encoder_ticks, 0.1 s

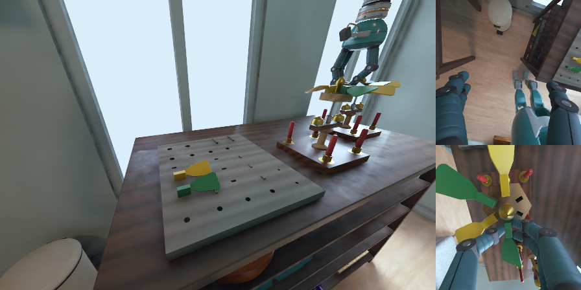R joints 75 111 -72 77 110 -87 0, 350 -648 238, 1 0 -100, 97 -26 1, 8, tips 0 -13 145, 12 11 146, -12 12 146. L joints 101 66 -53 90 -77 114 -39, 472 244 358, 0 0 -100, 0 -100 0, 126, tips 0 75 145, 12 -74 147, -12 -74 147. Torso joints 471. Base. Head -35 25. Camera 183 -53 254, 74 -52 -42, -57 -82 0
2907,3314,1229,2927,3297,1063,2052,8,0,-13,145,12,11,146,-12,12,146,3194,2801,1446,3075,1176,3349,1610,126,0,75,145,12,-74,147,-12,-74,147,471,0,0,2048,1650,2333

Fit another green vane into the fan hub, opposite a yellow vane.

2902,3313,1225,2930,3299,1071,2052,11,0,-15,145,12,14,146,-12,15,146,3194,2801,1446,3075,1176,3349,1610,126,0,75,145,12,-74,147,-12,-74,147,471,0,0,2048,1651,2333
